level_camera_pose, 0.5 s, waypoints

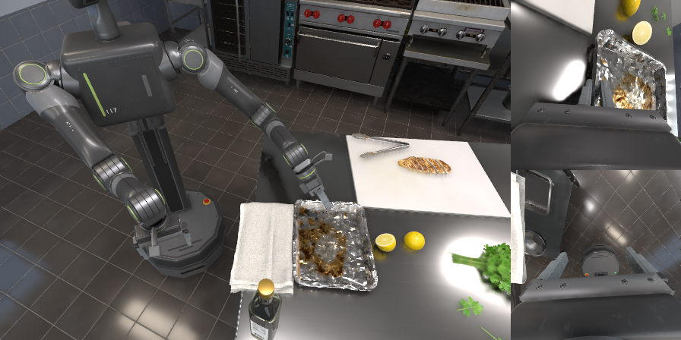R -260 748 392, 0 100 0, -94 0 -35, 110. L 238 809 587, 55 70 -45, -9 -49 -87, 14. Camera 834, -1 73 68, 100 1 0
R435687348500600500406500465110 L560702397555570455491451413014

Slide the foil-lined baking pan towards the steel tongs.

R435687349 L561702418555571456492452413011
